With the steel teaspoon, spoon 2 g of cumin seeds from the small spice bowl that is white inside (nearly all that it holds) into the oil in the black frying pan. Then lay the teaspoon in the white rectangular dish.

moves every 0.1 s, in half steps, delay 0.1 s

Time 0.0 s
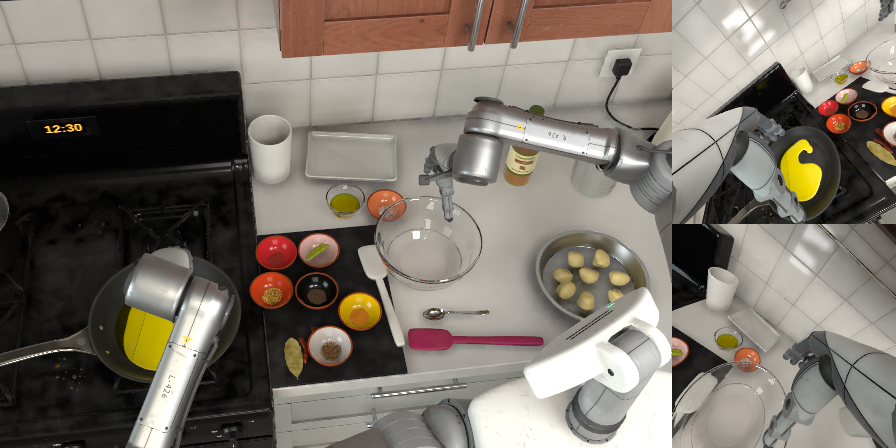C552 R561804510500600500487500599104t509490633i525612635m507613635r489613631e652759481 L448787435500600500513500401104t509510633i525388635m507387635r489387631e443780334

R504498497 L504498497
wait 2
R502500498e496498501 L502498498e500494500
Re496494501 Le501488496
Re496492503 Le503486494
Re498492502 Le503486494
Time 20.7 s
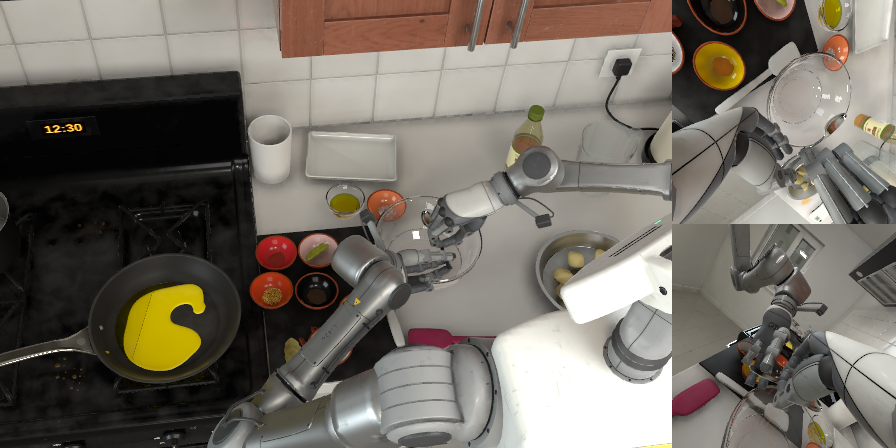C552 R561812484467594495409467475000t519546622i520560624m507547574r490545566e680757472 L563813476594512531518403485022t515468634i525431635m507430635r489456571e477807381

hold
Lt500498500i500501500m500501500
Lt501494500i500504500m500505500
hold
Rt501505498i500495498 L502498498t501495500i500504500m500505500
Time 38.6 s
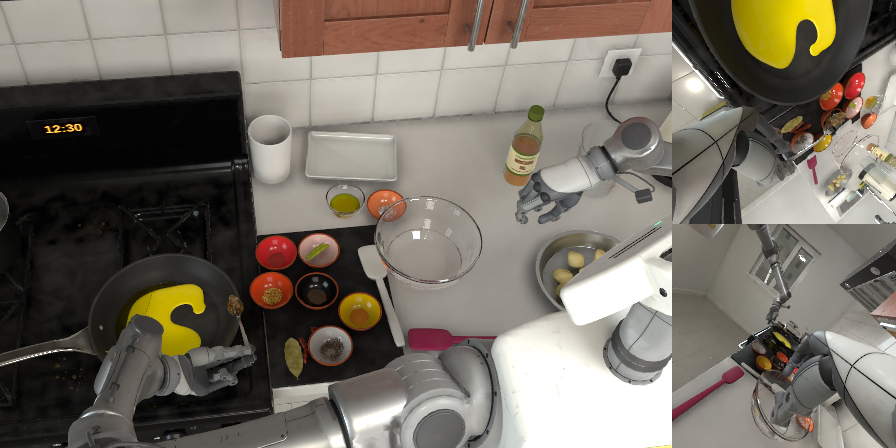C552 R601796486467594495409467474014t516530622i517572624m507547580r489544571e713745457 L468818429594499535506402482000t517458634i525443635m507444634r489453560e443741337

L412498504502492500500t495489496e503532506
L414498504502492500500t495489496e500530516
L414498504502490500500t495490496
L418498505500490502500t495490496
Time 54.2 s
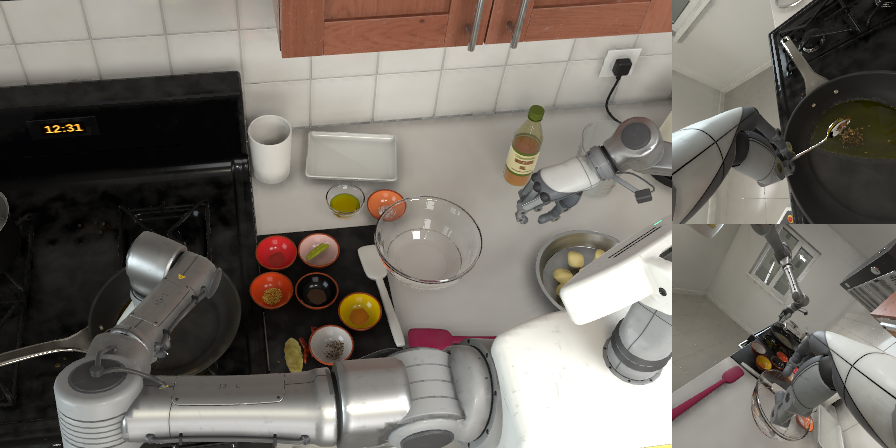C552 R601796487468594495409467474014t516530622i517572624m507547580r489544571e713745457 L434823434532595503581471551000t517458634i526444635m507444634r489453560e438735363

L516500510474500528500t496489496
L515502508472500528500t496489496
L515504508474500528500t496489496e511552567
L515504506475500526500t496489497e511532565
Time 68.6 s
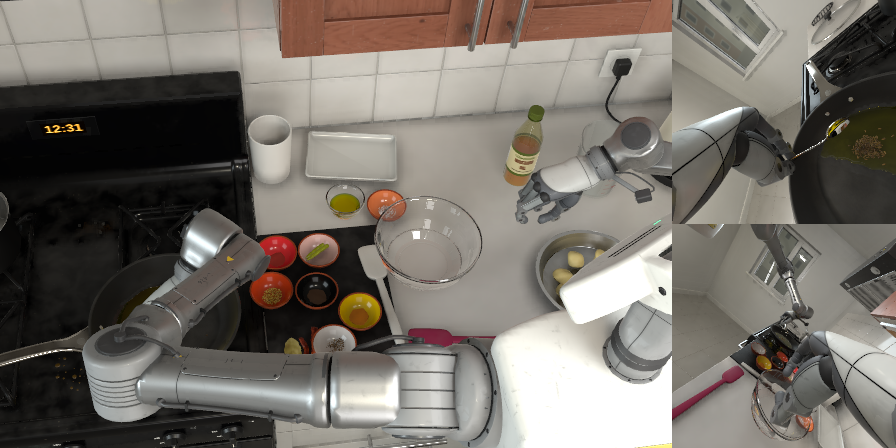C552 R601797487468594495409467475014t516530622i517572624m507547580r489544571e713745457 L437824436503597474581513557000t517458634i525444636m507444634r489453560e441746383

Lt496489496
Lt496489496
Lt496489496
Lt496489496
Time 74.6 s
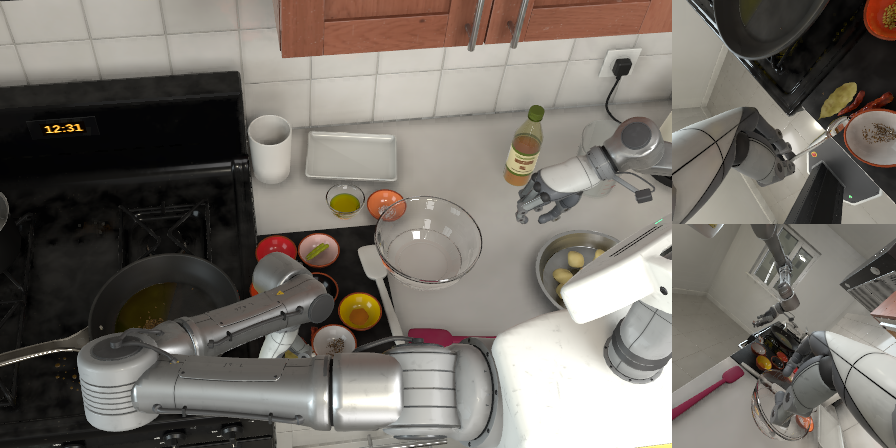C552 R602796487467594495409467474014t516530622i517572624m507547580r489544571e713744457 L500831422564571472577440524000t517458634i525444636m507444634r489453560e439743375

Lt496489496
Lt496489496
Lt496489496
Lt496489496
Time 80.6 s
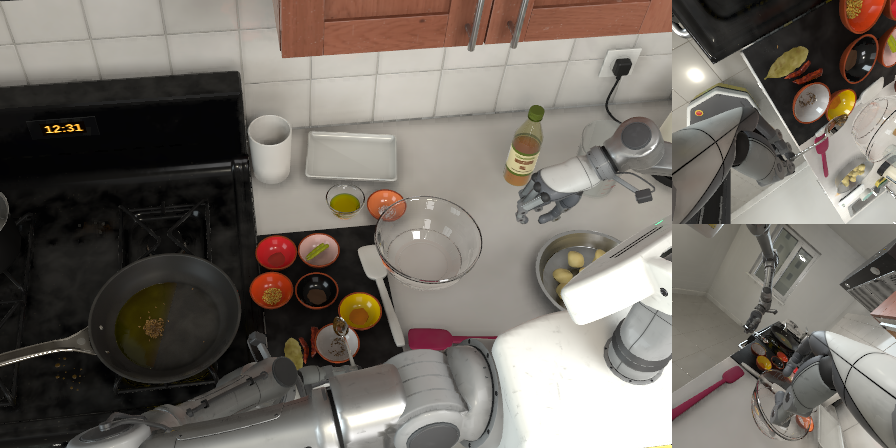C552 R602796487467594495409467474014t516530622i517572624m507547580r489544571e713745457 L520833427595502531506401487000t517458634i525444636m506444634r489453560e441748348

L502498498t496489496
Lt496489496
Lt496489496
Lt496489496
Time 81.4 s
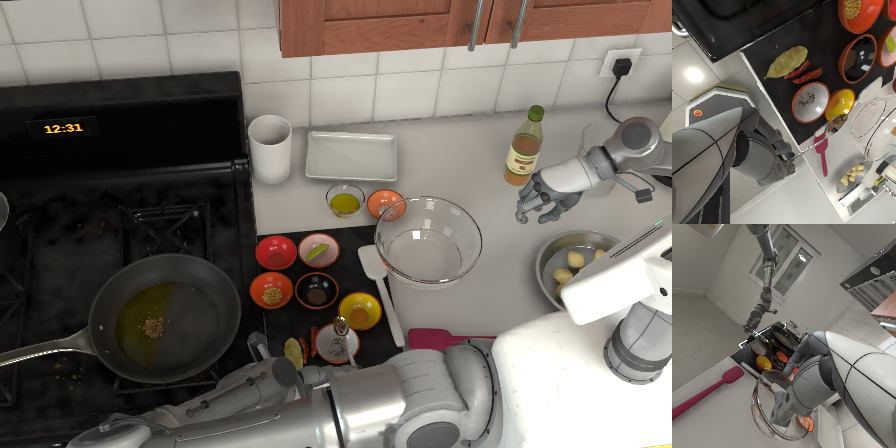C552 R602796487467594495409467474014t516530622i517572624m507547580r489544571e713745457 L519832427595501531506401486000t517458634i525444636m506444634r489453560e441747348

L470466500502498502500t496489496
L462460499502496502500t496489496
L456458500502496500500t496489496
L448462501502496500500t496489496
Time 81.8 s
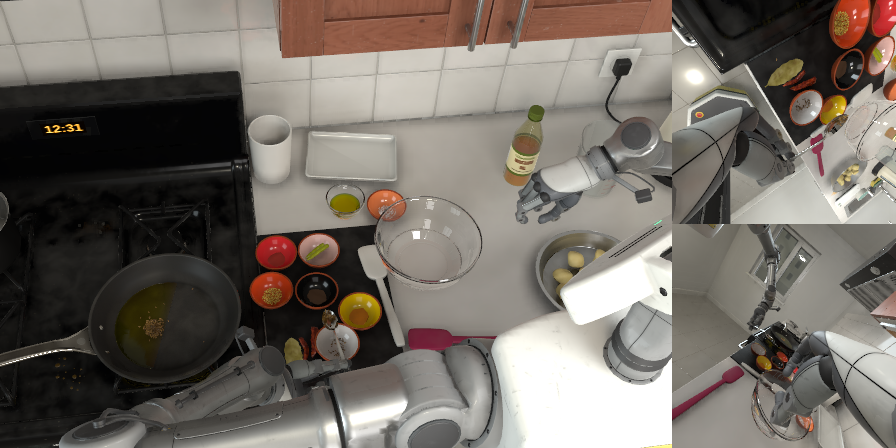C552 R602796487467594495409467474014t516530622i517572624m507547580r489544571e713745457 L512826427594502533507401486000t517458634i525444636m506444634r489453560e440738345

L436470503504494499500t496489496
L426478502504494499500t496489496
L417488501504494499500t496489496
L411494502504494499500t496489496
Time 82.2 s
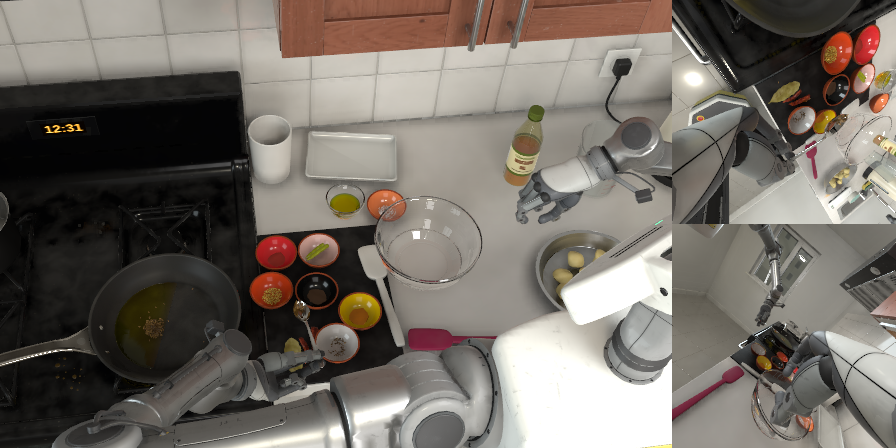C552 R602796487467594495409467474014t516530622i517572624m507547580r489544571e713745457 L498820428593502537508402484000t517458634i525444636m506444634r489453560e441733340

L409496503506492499500t496489496
L410496505506492499500t496489496
L412496504504492499500t496489496e510536472
L410494505504492499500t496489496
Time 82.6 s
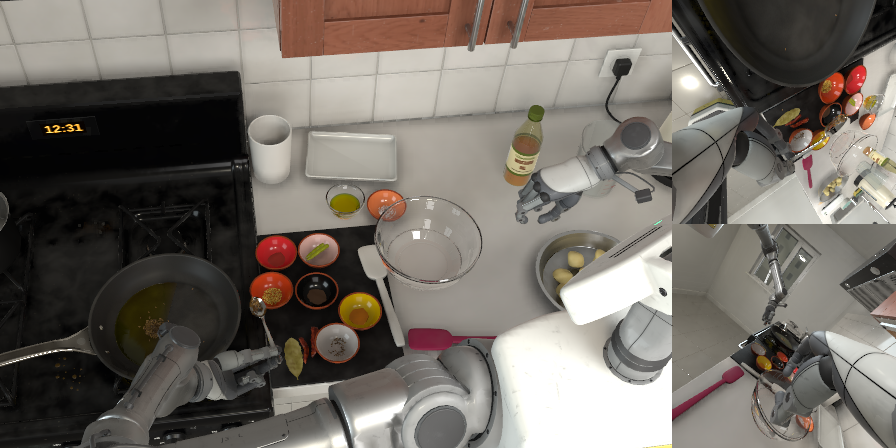C552 R601796487467594495409467474014t516530622i517572624m507547580r489544571e713745457 L479819429591500542509402481000t517458634i525444636m506444634r489453560e443738334

L409494503504492501500t496489496
L409494503504492501500t496489496
L410492505504492501500t496489496
L410492505504492499500t496489496
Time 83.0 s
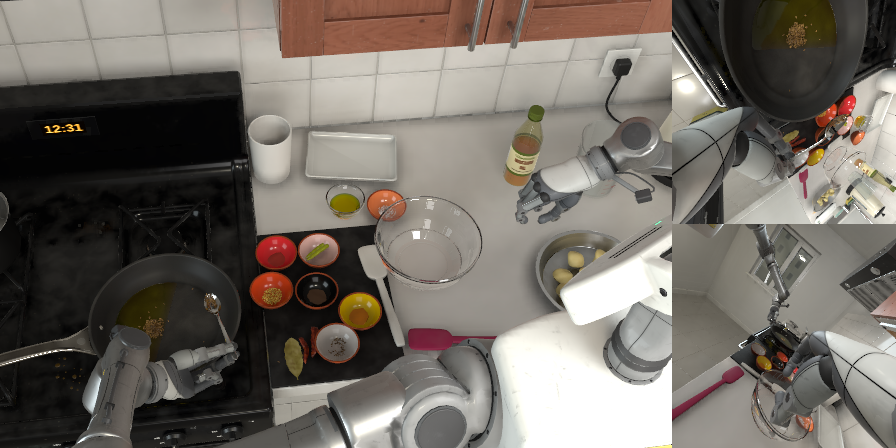C552 R601796487467594495409467474014t516530622i517572624m507547580r489544571e713745457 L460819430588500547511403480000t517458634i525444636m506444634r489453560e444743332

L412494504504492499500t496489496
L414494504502492502500t496489496
L424496503499492506500t496489496
L440498502495494511500t496489496
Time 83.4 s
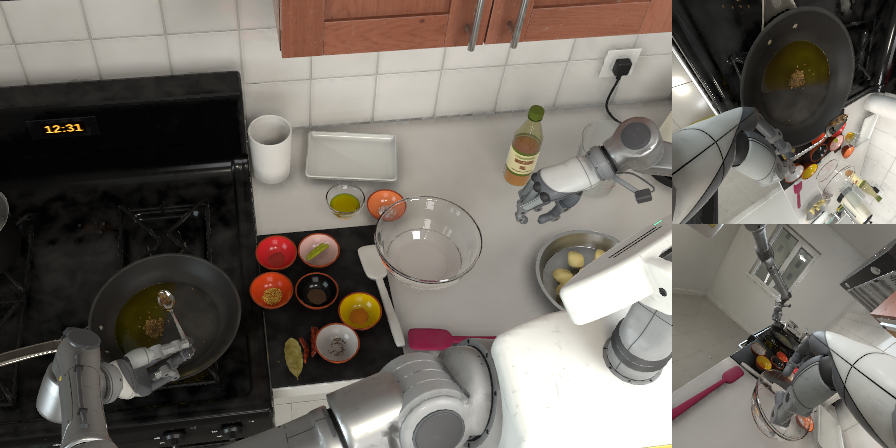C552 R601796487467594495409467474014t516530622i517572624m507547580r489544571e713745457 L441818431586499551512403479000t517458634i525444636m506444634r489453560e444748335

L460500500488496516500t496489496e487470526
L475498497481496521500t496489496e487444520
L492498497475496524500t496489496e487426522
L502500498471498526500t496489496
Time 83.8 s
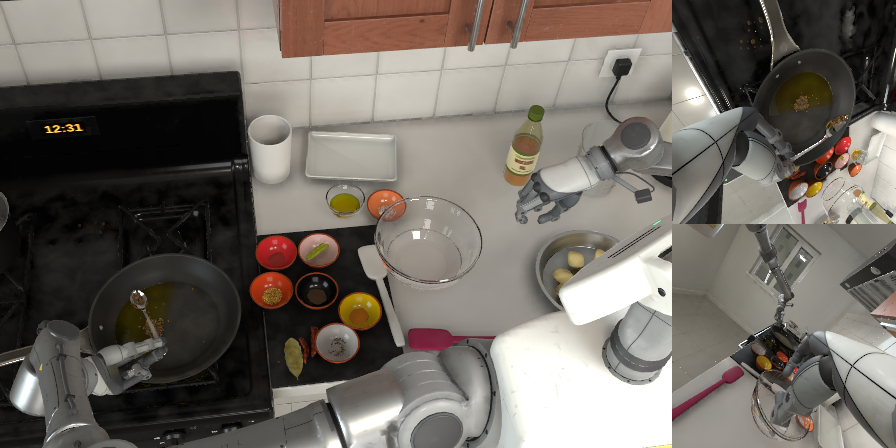C552 R601797487468594495409467474014t516530622i517572624m507547580r489544571e713745457 L432819432583515553524404489000t517458634i525444636m506444634r489453560e442738339

L504500499470498528500t496489496
L504502497470498528500t496489496
L504500499472500528500t496489496
L506498499472500528500t496489496
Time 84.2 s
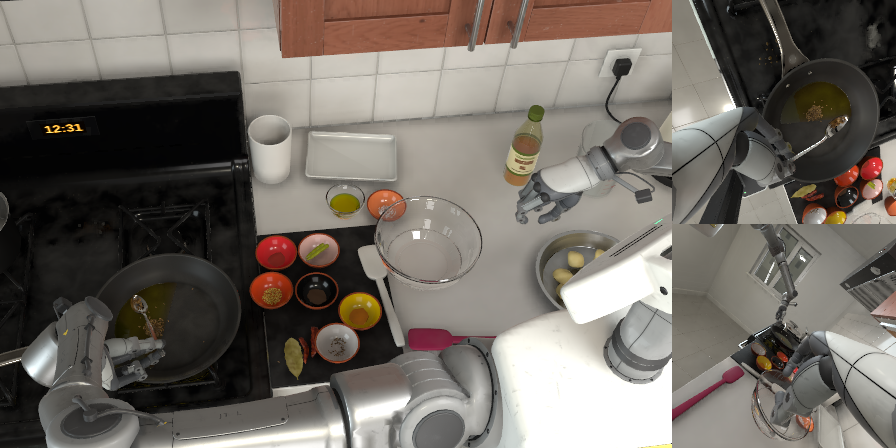C552 R601796487467594495409467474014t516530622i517572624m507547580r489544571e713744457 L432821432577541548542410509000t517458634i525444636m506444634r489453560e440722347

L506498501470498528500t496489496
L508498501470498528500t496489496
L508498503472498528500t496489496
L508498503472500528500t496489496
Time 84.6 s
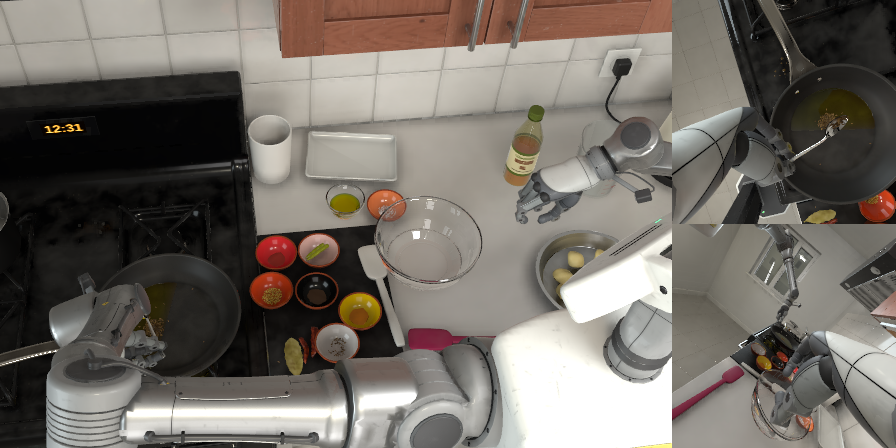C552 R601796487468594495409467474014t516530622i517572624m507547580r489544571e713744457 L433822432567564537558423528000t517458634i525444636m506444634r489453560e440714354

L509498505472498528500t496489496
L511496505472498528500t496489496
L513496506472500530500t496489496
L513496506472500530500t496489496
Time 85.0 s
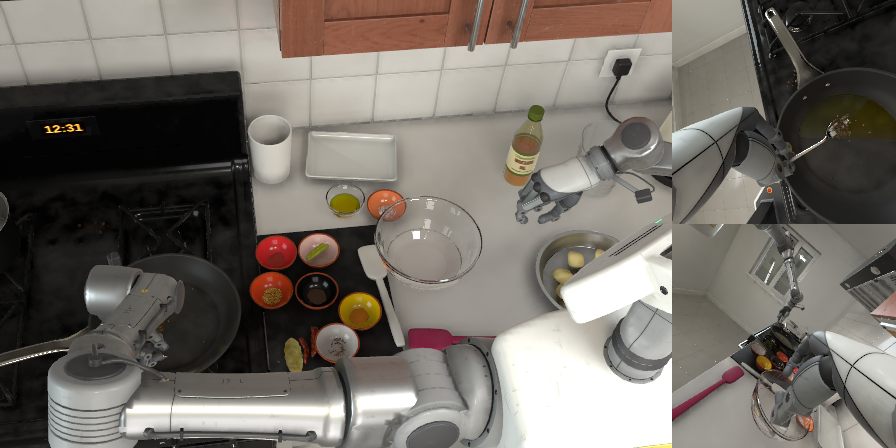C552 R601796487468594495409467474014t516530622i517572624m507547580r489544571e713744457 L433823432552582523571443542000t517458634i525444636m506444634r489453560e439720356

L513496508474500530500t496489496
L513498508474500530500t496489496
L515500508472500530500t496489496
L515500506472500528500t496489496
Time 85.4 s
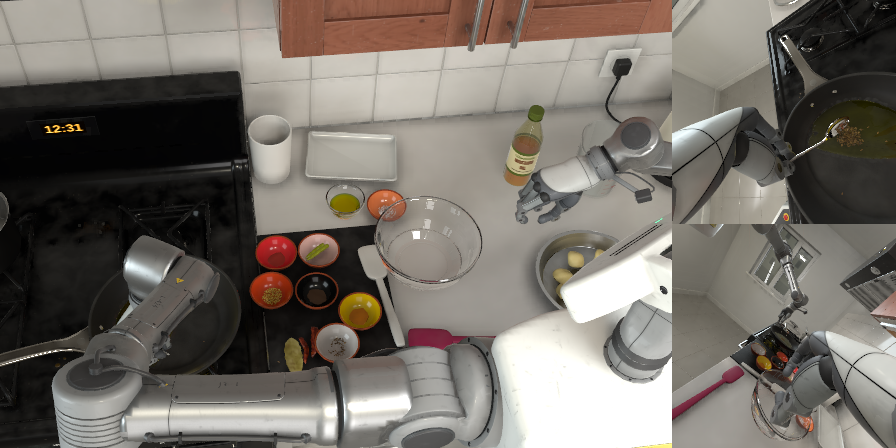C552 R601796487468594495409467474014t516530622i517572624m507547580r489544571e713744457 L434823434533594506581469550000t517458634i525444636m506444634r489453560e438733362

L515500508472500528500t496489496e504568558
L515502508472500528500t496489496e507562564
L515504508474500528500t496489496e509552567
L515502506475500526500t496489496e511540565
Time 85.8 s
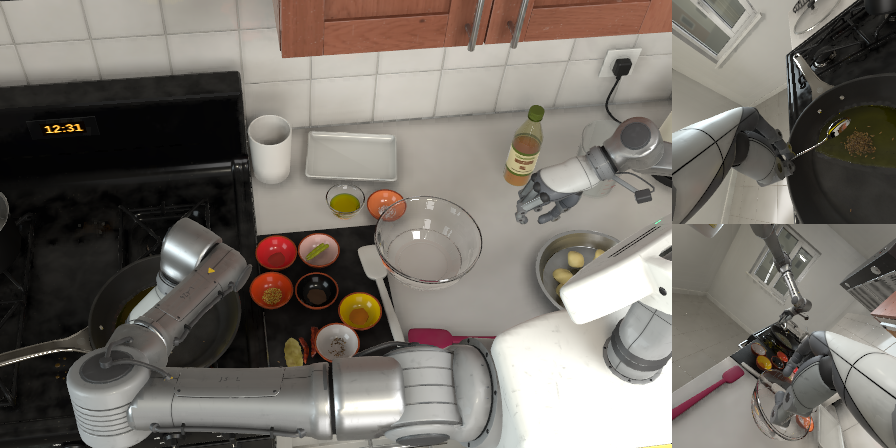C552 R601797487468594495409467475014t516530622i517572624m507547580r489544571e713745457 L436823435513598487584496554000t517458634i525444636m506444634r489453560e439744373

L513502504479500521500t496489496e510526559
L510502503484500516500t496489496e509516547
L506500501491500509500t496489496
Lt496489496
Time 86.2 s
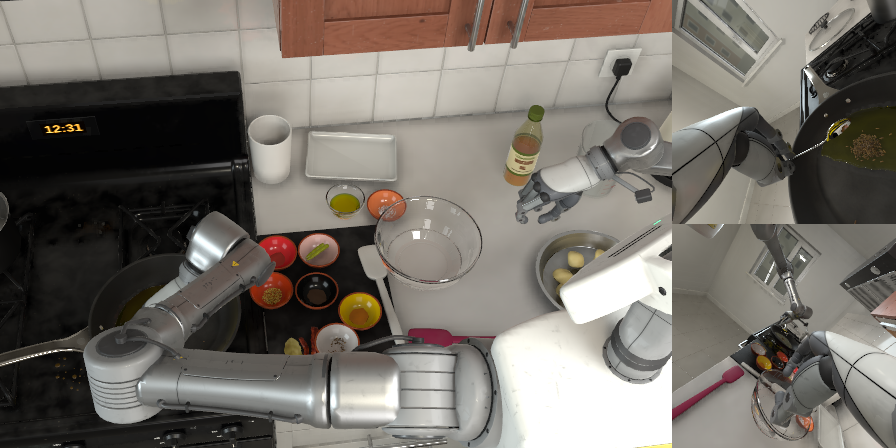C552 R602796487468594495409467475014t516530622i517572624m507547580r489544571e713745457 L437824436499597475583515553000t517458634i525444636m506444634r489453560e441747381

Lt496489496
Lt496489496
Lt496489496
L504498499t496489496
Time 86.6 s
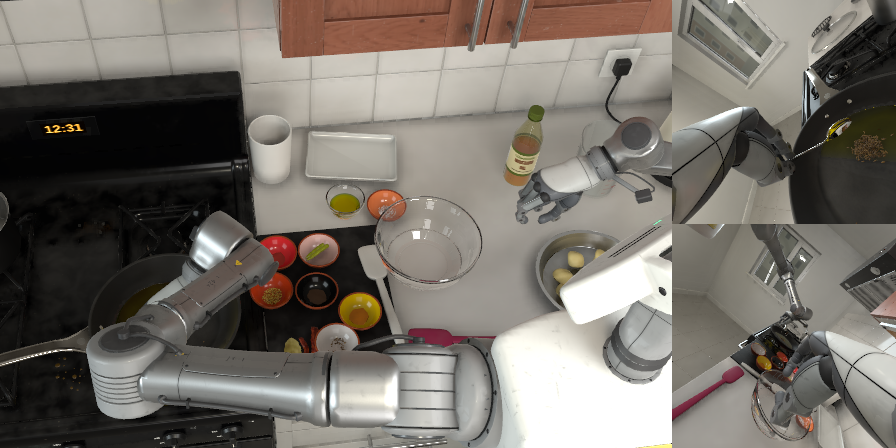C552 R601796487467594495409467474014t516530622i517572624m507547580r489544571e713745457 L437824436499597474583515553000t517458634i525444636m506444634r489453560e441747382

L518496496501502496500t496489496e498488502
L537490491502504488500t496489496e496474501
L558484484503506481500t496489496e494456499
L574482482507508475500t496489496e493450495
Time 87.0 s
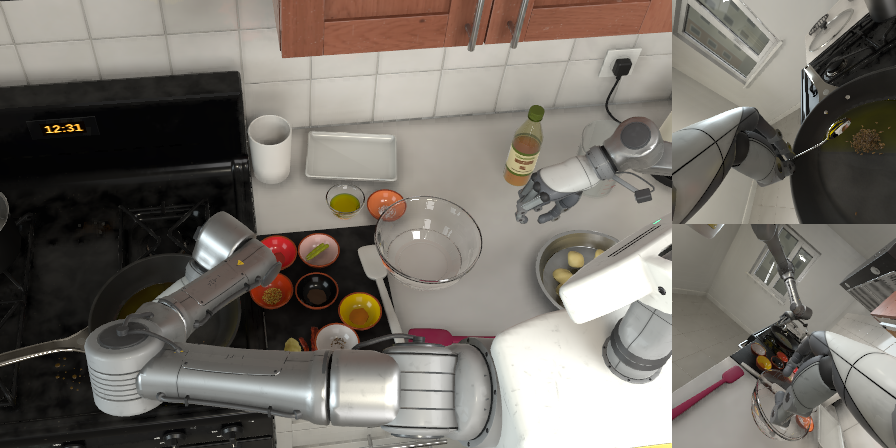C552 R601796487467594495409467474014t516530622i517572624m507547580r489544571e713745457 L442823435503597475585510552000t517458634i525444636m506444634r489453560e440742381

L582482478506508471500t496489496
L582482478504508469500t496489496
L582482480504510469500t496489496
L582486482506510469500t496489496
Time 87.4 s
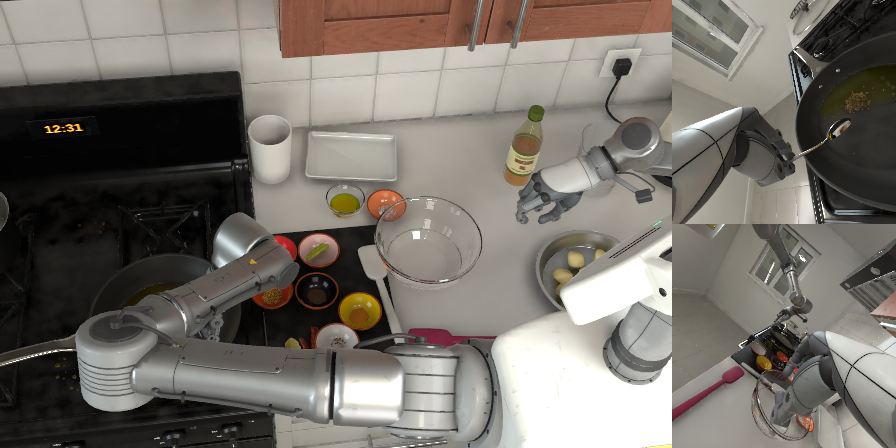C552 R602796487467594495409467474014t516530622i517572624m507547580r489544571e713745457 L459820431520595478588492546000t517458634i525444636m506444634r489453560e439735378

L580496483506508469500t496489496
L580504481506508469500t496489496
L580514481506508471500t496489496
L578522481504510471500t496489496
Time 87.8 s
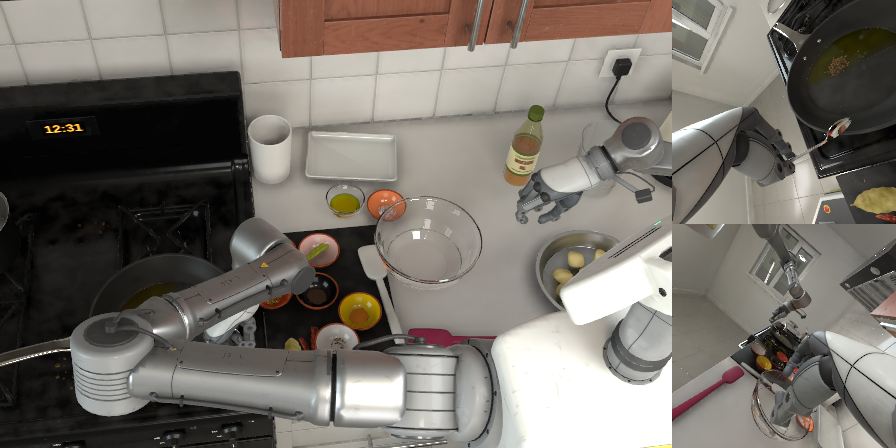C552 R602796487467594495409467474014t516530622i517572624m507547580r489544571e713745457 L476820428538590480588472539000t517458634i525444636m506444634r489453560e439734376

L578528483504510471500t496489496
L578530483506508471500t496489496e503540495
L576530483506508471500t496489496e503540494
L574530482506508473500t496489496
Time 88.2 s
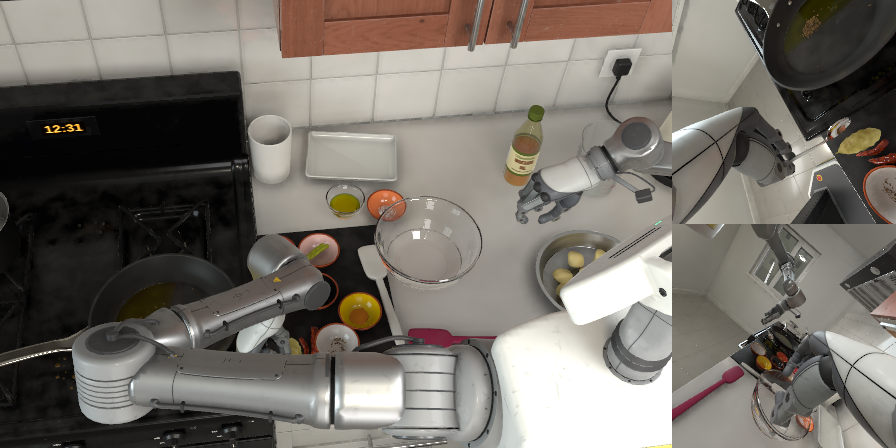C552 R602796487467594495409467474014t516530622i517572624m507547580r489544571e713745457 L492826425554582480583454533000t517458634i525444636m506444634r489453560e439741375

L567528485505508477500t496489496
L553522487503506481500t496489496
L531512494502504488500t496489496
L514504496t496489496
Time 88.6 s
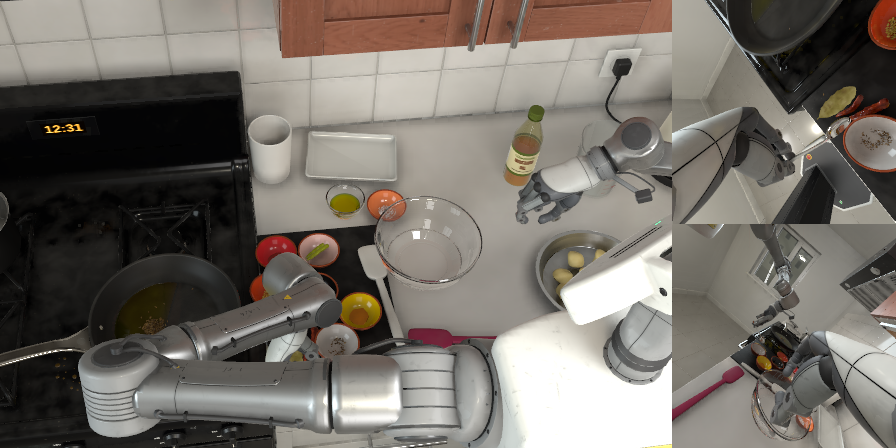C552 R602796487467594495409467474014t516530622i517572624m507547580r489544571e713745457 L505831422564574479576441527000t517458634i525444636m506444634r489453560e440747374

Lt496489496
Lt496489496
Lt496489496
Lt496489496
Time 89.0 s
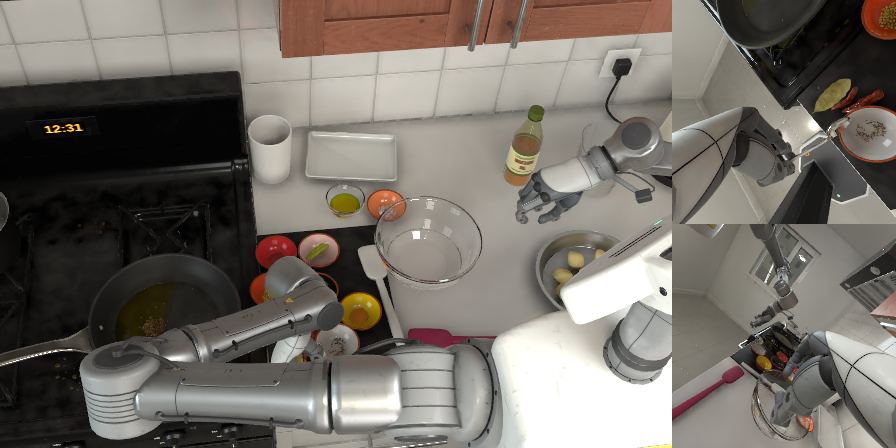C552 R602796487467594495409467474014t516530622i517572624m507547580r489544571e713745457 L506831422565573479576440527000t517458634i525444636m506444634r489453560e440747374

Lt496489496
Lt496489496
L505498503493504505500t496489496
L508496511481508511500t496489496
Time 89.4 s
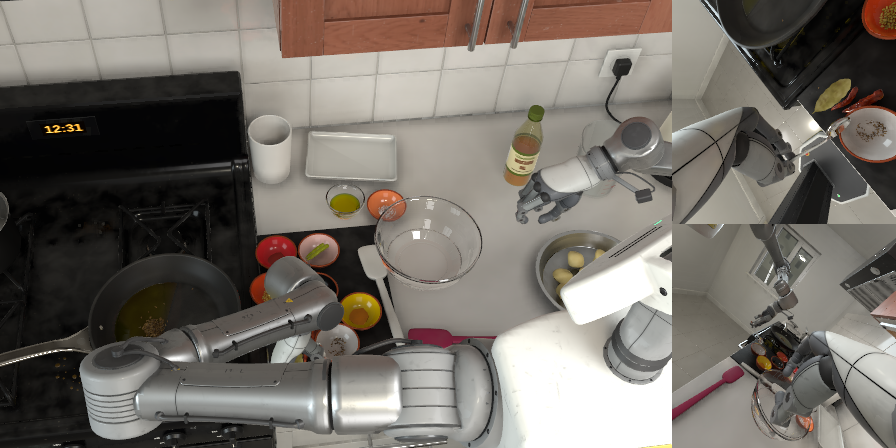C552 R602796487467594495409467474014t516530622i517572624m507547580r489544571e713745457 L506831422565573479576440527000t517458634i525444636m506444634r489453560e440748376

L513496518472512516500t496489496
L517496522468516517500t496489496
L519496524466518517500t496489496e537536608
L519498524468516519500t496489496e540512616
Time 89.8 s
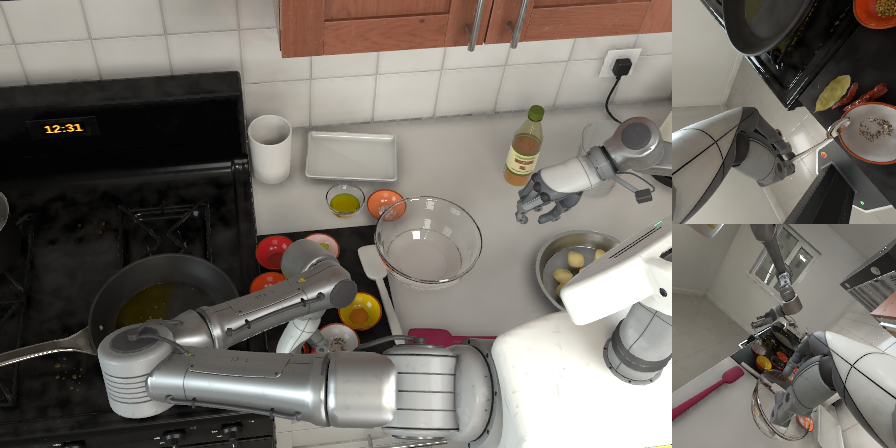C552 R601797487468594495409467474014t516530622i517572624m507547580r489544571e713745457 L507831425555573459584454530000t517458634i525444636m506444634r489453560e445756393

L517502520474514516500t496489496e536502598
L512508512481510511500t496489496e530506569
L509512505489504506500t496489496e520506542
L508512499495502505500t496489496e514502528
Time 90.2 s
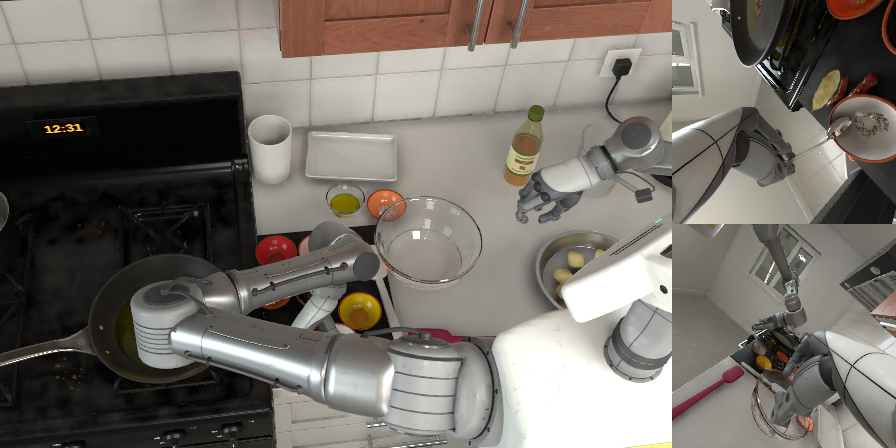C552 R602797487467594495409467475014t516530622i517572624m507547580r489544571e713745457 L510832428544569443590467530000t517458634i525445636m506444634r489453560e451757407

L514506498497500505500t496489496e514500528
L520502499497500505500t496489496m500504498e517498532
L526500500499496504500t496489496e514498528
L528500500505490503500t496489496e511496521
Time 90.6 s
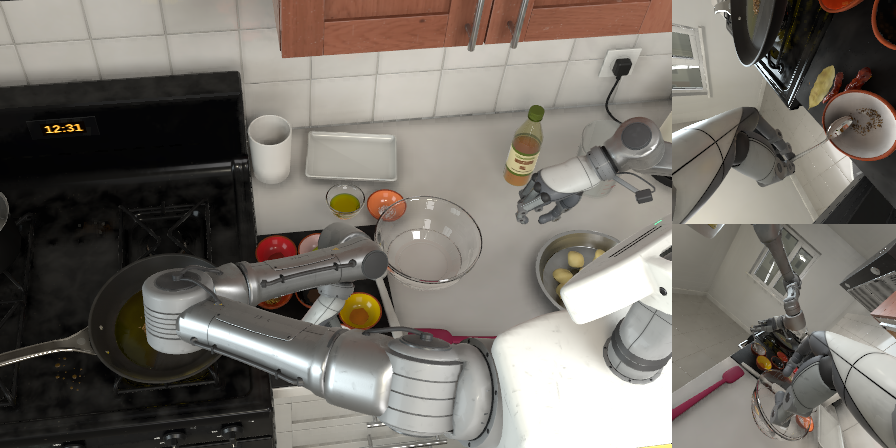C552 R602796487467594495409467474014t516530622i517572624m507547580r489544571e713744457 L513833429542569441591471530000t517458634i525445636m506444635r489453560e454756413

L526504498510490501500t496489496e504492512
L520506499514492500500t496489496e501490506
L514508500518494498500t496489496e495494495
L508510501522498497500t496489496
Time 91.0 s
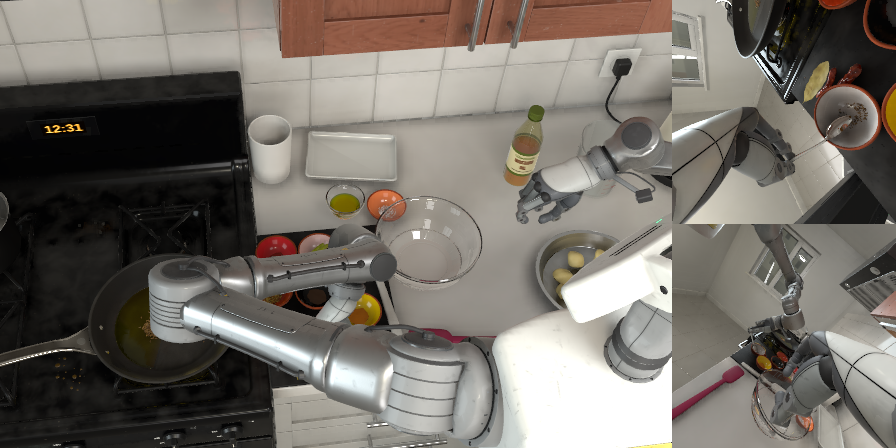C552 R602796487467594495409467474014t516530622i517572624m507547580r489544571e713744457 L518835429545573449589470534000t517458634i525445636m507444634r489453560e453755413

L504504499520500497500t496489496
L500492500516500498500t496489496
L483484496t496489496
L466484491498500500500t496489496
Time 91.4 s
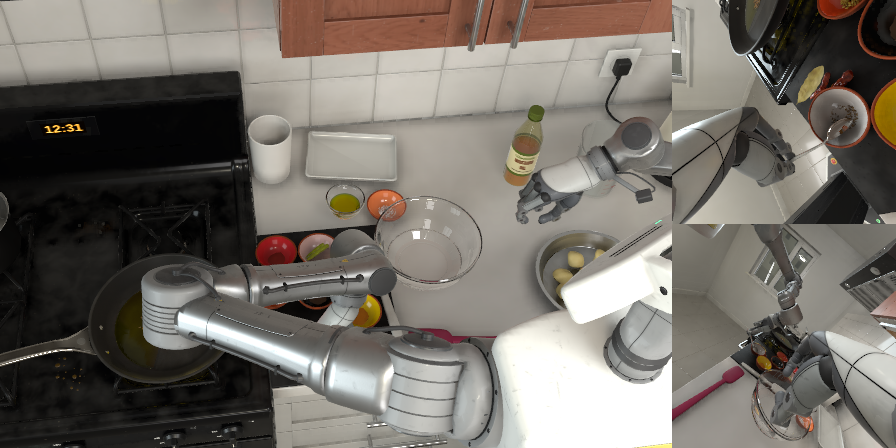C552 R602796487467594495409467474014t516530622i517572624m507547580r489544571e713745457 L518835430546578458588464530000t517458634i525445636m507444634r489453560e451753409

L460492489494500503500t496489496
L466502491494500503500t496489496
L481510493498502502500t496489496
L494516497503504504500t496489496
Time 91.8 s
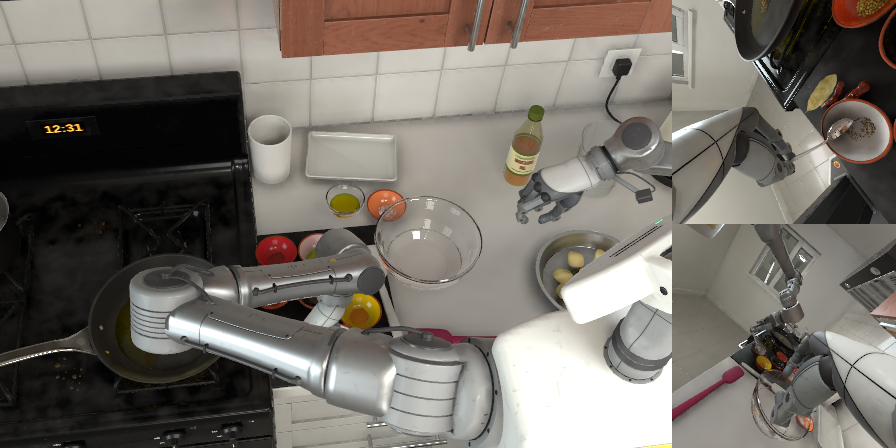C552 R602796487467594495409467474014t516530622i517572624m507547580r489544571e713745457 L511834429545577456589466531000t517458634i525445636m507444634r489453560e449751406

L504518499509508507500t496489496
L508516503516512510500t496489496
L511510505515514508500t496489496
L511506505513514506500t496489496
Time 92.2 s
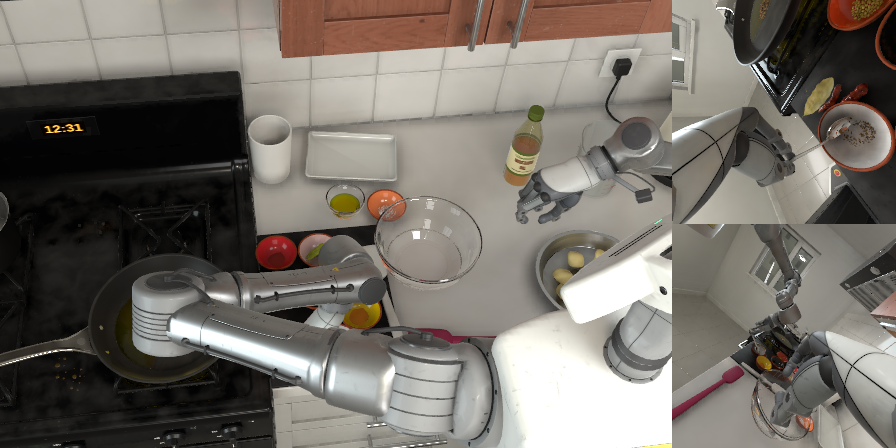C552 R602796487467594495409467474014t516530622i517572624m507547580r489544571e713745457 L511838429539582459592468523000t517458634i525445636m507444634r489453560e450754407

L512506502512510502500t496489496
L514506500510508499500t496489496
L516502500503502494500t496489496
L518496499494494489500t496489496
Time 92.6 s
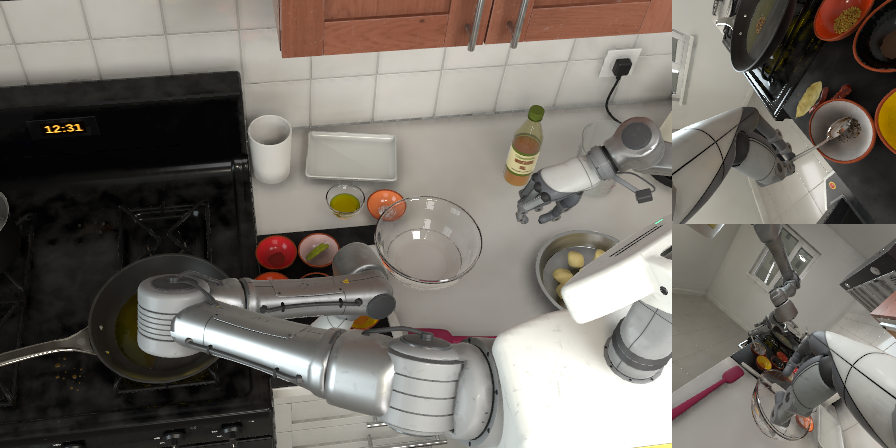C552 R602796487467594495409467474014t516530622i517572624m507547580r489544571e713745457 L513840430535585462594468514000t517458634i525445636m507444634r489453560e451756408

L518492499494488483500t496489496
L518494499499484478500t496489496e486498474
L514500496509482475500t496489496e480498454
L507504491514480472500t496489496e473492439
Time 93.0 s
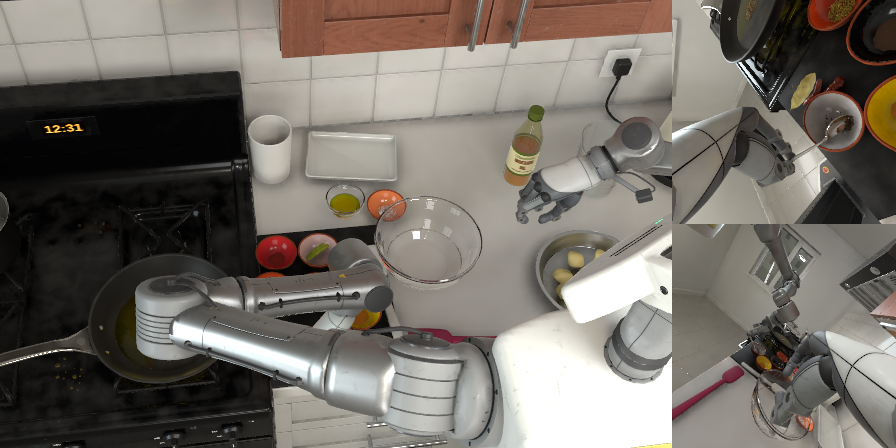C552 R602797487467594495409467475014t516530622i517572624m507547580r489544571e713745457 L518838431549579464587456523000t517458634i525444636m507444634r489453560e449755403

L503508490518482469500t496489496
L501510490520484467500t496489496
L499512492520484467500t496489496
L497510492517484465500t496489496
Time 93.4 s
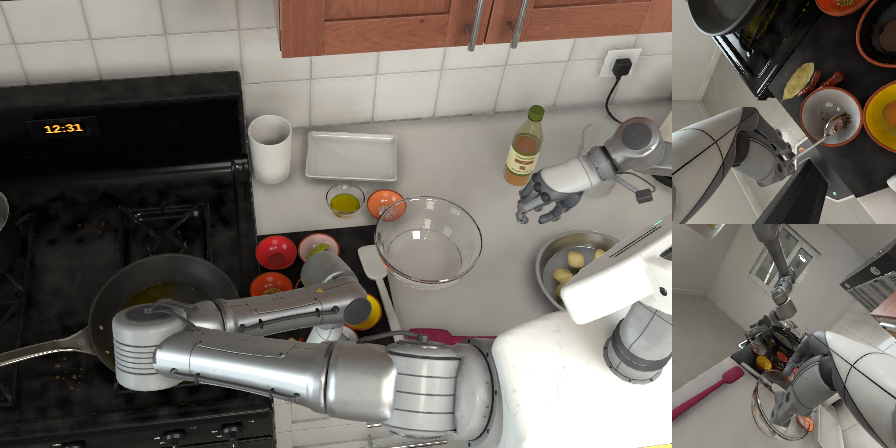C552 R602796486467594495409467475014t516530622i517572624m507547580r489544571e713745457 L519840430569570480572436526000t517458634i525444636m507444634r489453560e443752389

L497510494517486463500t496489496
L499510494517488463500t496489496
L501512492515488464500t496489496
L501512494513486464500t496489496
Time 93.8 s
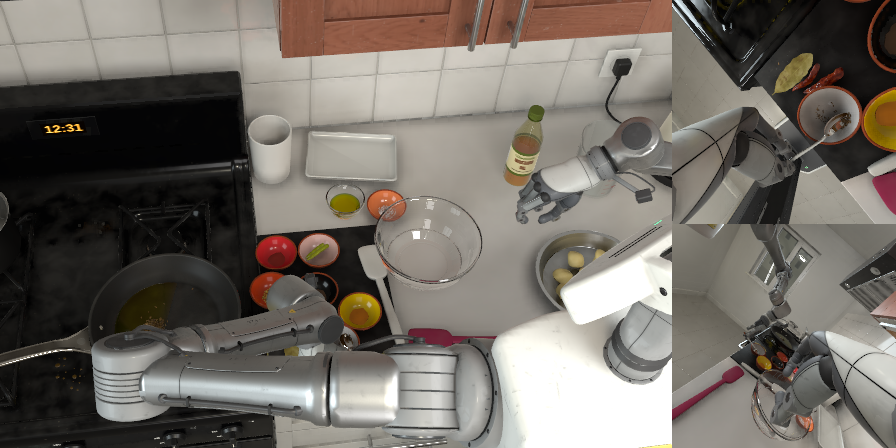C552 R602796487467594495409467474014t516530622i517572624m507547580r489544571e713745457 L520842430586552494551418524000t517458634i525444636m507444634r489453560e440749377

L503510494513486464500t496489496
L503510495513486462500t496489496
L503510495511488462500t496489496
L503510495509488462500t496489496
